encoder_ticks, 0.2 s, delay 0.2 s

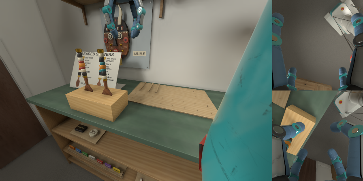R joints 93 79 -65 122 -67 97 150, 360 -274 1137, -1 -1 -100, -9 100 -1, 60, tips 0 -37 123, 36 0 123, 0 36 123, -37 0 123. L joints 112 49 -67 78 -65 111 -30, 454 160 1274, 0 0 -100, 0 -100 0, 126, tips 0 73 123, 73 0 123, 0 -73 123, -73 0 123. Torso joints 477. Base. Head -49 26. Camera 137 -69 1102, 59 -68 -44, -75 -66 0
3102,2943,1305,3432,1285,3149,3754,60,0,-37,123,36,0,123,0,36,123,-37,0,123,3327,2607,1280,2938,1303,3315,1704,126,0,73,123,73,0,123,0,-73,123,-73,0,123,477,0,0,2048,1494,2342

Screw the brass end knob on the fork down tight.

done
